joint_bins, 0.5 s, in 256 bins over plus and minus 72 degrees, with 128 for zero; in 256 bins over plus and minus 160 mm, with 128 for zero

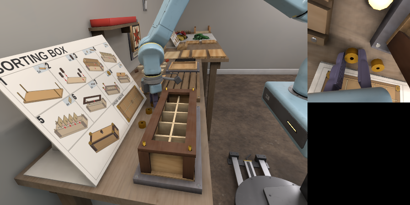R joints 9 51 15 101 -33 36 -23, 587 17 -3, 0 0 -100, -58 82 0, 23. Torso joints 529. Base. Camera 443 574 297, 23 -86 -46, -97 -22 -7

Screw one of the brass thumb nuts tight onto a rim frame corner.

129 124 130 128 128 132 126 1 128 128 128 128
